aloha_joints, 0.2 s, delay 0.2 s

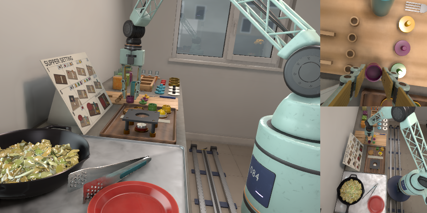R joints 57 47 93 0 39 47, 494 -701 57, 0 0 -100, -97 24 0, 43. Torso joints 145. Base. Camera 596 599 385, -20 -94 -28, -98 18 9
[0.987, 0.826, 1.629, 0.001, 0.687, 0.823, 0.24, 0.145, 0.000, 0.000, 0.000]

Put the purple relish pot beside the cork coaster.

[0.970, 0.743, 1.729, 0.001, 0.670, 0.839, 0.21, 0.145, 0.000, 0.000, 0.000]
